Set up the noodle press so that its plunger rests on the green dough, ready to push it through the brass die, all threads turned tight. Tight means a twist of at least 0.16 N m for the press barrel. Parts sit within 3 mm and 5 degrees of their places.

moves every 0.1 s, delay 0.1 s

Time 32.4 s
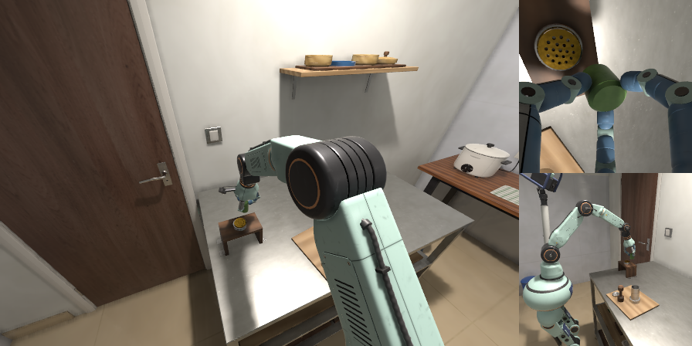C534 R483634393485594531526474593033t500476646i522512646m479512646e525538303

R493500484500497500500
R490505478500495500500
R490514477500495500500
R493518484
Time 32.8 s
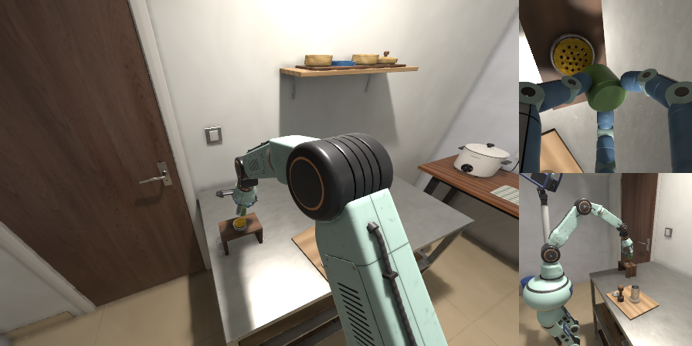C534 R480635387483594530522474594033t500476646i522512646m479512646e525536300

R496516493
R499511498
hold
hold
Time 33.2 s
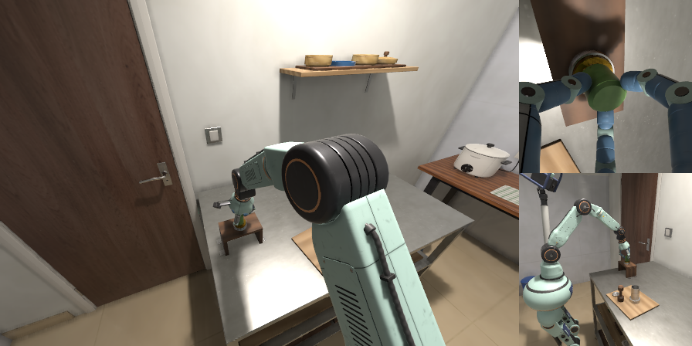C534 R478642383483594530520474594033t500476646i522512646m479512646e524536300

hold
hold
Rt500503499i497498499m503498499
Rt500499500i500500501m501500500
Rt500498500i502501500m498501500
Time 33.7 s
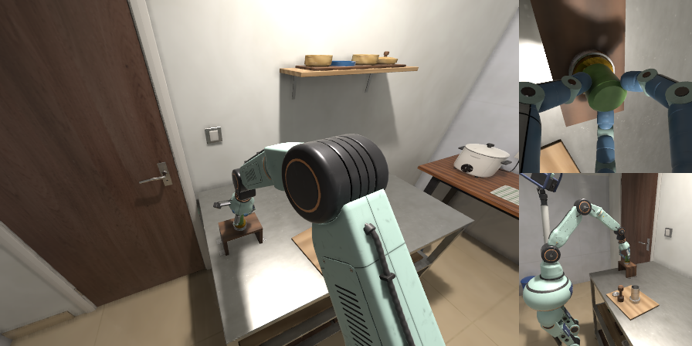C534 R478642383483594530520474594033t500476646i522512646m479512646e524536300

Rt500496500i504502500m496502500
Rt500489500i509505500m491505500
Rt500488500i510506500m490506500
Ri506504500m493504500
